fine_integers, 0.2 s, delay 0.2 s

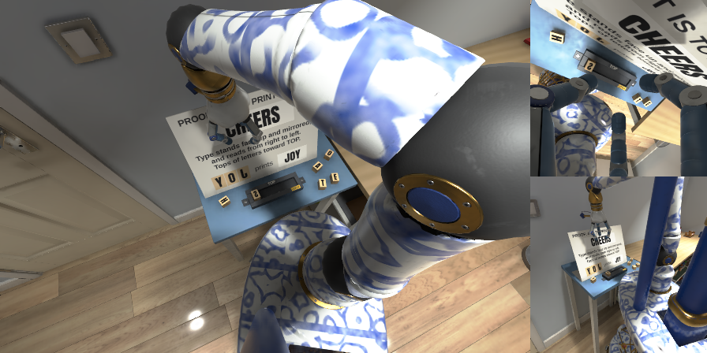R 331 255 1065, 15 -13 -98, 53 -83 19, 52, tips 0 -34 147, 29 17 147, -30 17 147. Base. Head 7 63. Camera 3 158 1493, 45 5 -89, 11 -99 0
33126,25471,106489,28514,8407,1594,5165,0,-3375,14663,2887,1697,14669,-2957,1725,14678,0,0,0,1149,10963

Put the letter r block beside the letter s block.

40987,27380,113133,28351,10233,2104,5198,0,-3390,14666,2912,1717,14676,-2933,1707,14692,14,-12,0,1135,10950
